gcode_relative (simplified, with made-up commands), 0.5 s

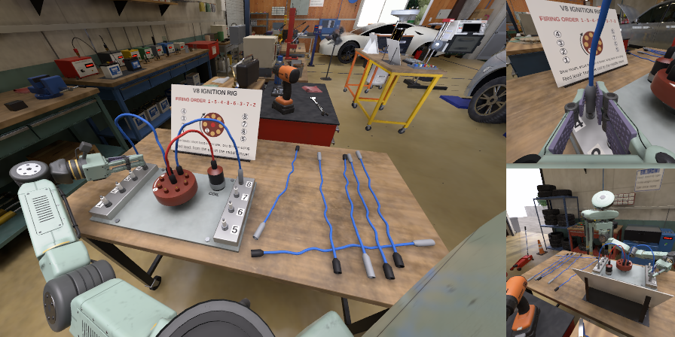R 880 97 956, 24 -93 -26, -97 -25 -1, 16. Base. Head -29 41. Camera 228 -40 1353, 66 -36 -66, -48 -88 0

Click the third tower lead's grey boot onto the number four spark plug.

G91 G1 X0.3 Y1.0 Z0.8 A-0.5 B0.1 C0.1 S0.0
